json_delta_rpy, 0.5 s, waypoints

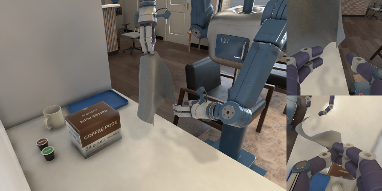R 674 -90 386, 17 25 -95, 86 43 27, 0, tips 0 -1 142, 12 5 146, -12 3 145. L 602 18 169, -13 -93 -34, -99 13 0, 40, tips 0 29 145, 12 -28 147, -12 -28 147. Camera 1153 421 595, -57 -66 -49, -75 66 -3

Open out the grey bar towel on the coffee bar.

{"right": {"position": {"x": 0.6, "y": -1.2, "z": 0.3}, "rotation": {"roll": 0.1, "pitch": 0.0, "yaw": -0.2}, "thumb": {"thumb_x": 0.0, "thumb_y": 14.0, "thumb_z": -8.8}, "index": {"index_x": 0.0, "index_y": -16.1, "index_z": -8.1}, "middle": {"middle_x": 0.0, "middle_y": -12.0, "middle_z": -7.0}}, "left": {"position": {"x": 0.6, "y": -0.7, "z": 0.0}, "rotation": {"roll": 0.0, "pitch": -0.1, "yaw": 0.1}, "thumb": {"thumb_x": 0.0, "thumb_y": 0.2, "thumb_z": 0.0}, "index": {"index_x": 0.0, "index_y": 0.1, "index_z": 0.0}, "middle": {"middle_x": 0.0, "middle_y": 0.1, "middle_z": 0.0}}}
